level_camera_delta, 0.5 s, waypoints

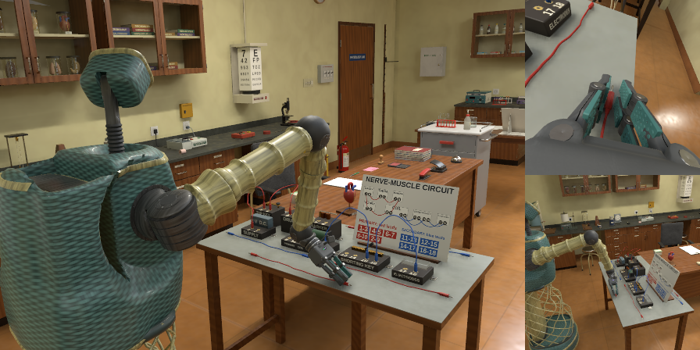R 267 786 1565, 62 59 -52, -64 1 -76, 17. Base. Camera 817, -1 24 97, 100 4 0

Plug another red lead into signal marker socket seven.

R500505501501501500483 B500500500
